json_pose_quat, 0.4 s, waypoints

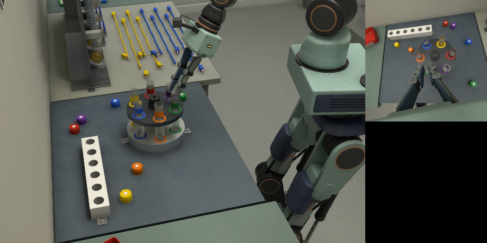R 453 64 190, 46 19 -87, 39 -92 1, 13. Camera 462 1125 853, -2 -80 -59, -100 3 -1
{"arm": {"position": [0.453, 0.064, 0.190], "rotation": [0.048, -0.947, -0.196, -0.252], "gripper": 0.013}}

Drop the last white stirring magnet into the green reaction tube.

{"arm": {"position": [0.453, 0.064, 0.185], "rotation": [0.047, -0.946, -0.196, -0.252], "gripper": 0.000}}
